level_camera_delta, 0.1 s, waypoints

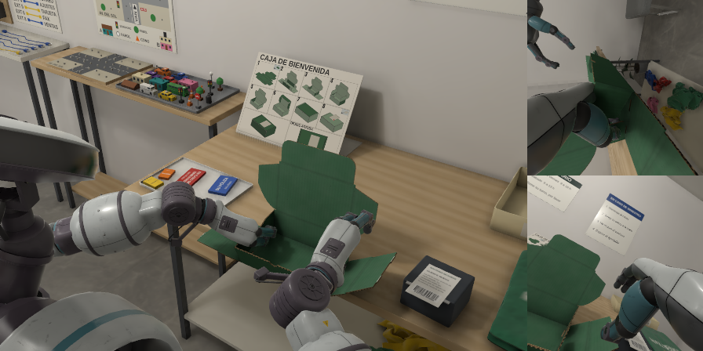R 170 719 876, 38 68 63, 44 -73 52, 85, tips 21 5 154, 29 111 155, 6 111 155. L -14 864 1118, 50 56 66, -80 1 61, 0, tips 20 -50 152, 30 -68 154, 6 -67 153. Base. Camera 898, -1 52 85, 100 1 0

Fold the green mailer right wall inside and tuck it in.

R512517481520504490501t500500500i500500500m500500500 L501507502500500501500t509477491i500514493m501508497 B501500500
